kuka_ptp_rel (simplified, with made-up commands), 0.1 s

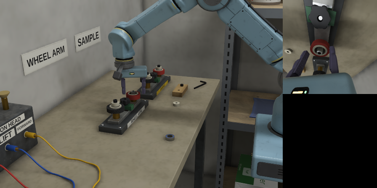R joints -20 41 -18 85 -4 66 51, 631 95 923, 1 0 -100, 94 35 0, 59. Torso joints 468. Camera 190 1119 1337, 33 -87 -36, -94 -34 -3

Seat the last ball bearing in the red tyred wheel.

PTP_REL {A1 -0.42, A2 -0.76, A3 -0.19, A4 -0.15, A5 -0.59, A6 1.11, A7 0.05}
